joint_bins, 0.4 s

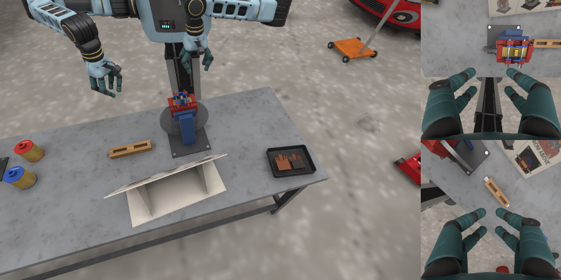R joints 117 57 -106 106 -75 92 -103, 461 -249 367, 2 0 -100, 87 -50 2, 15, tips 18 -16 131, 19 16 131, -19 15 131, -19 -15 131. L joints 102 33 -80 112 -75 101 1, 386 71 394, 0 -1 -100, 17 -98 1, 50, tips 19 33 131, 19 -33 131, -19 -33 131, -19 33 131. Torso joints 766. Base. Camera 1059 50 883, -55 6 -83, 10 99 1

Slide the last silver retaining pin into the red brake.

128 128 128 128 128 128 128 35 128 128 128 128 128 128 128 128 128 128 128 128 128 128 128 128 128 128 127 115 128 128 128 128 128 128 128 128 128 128 128 128 128 128 128 128
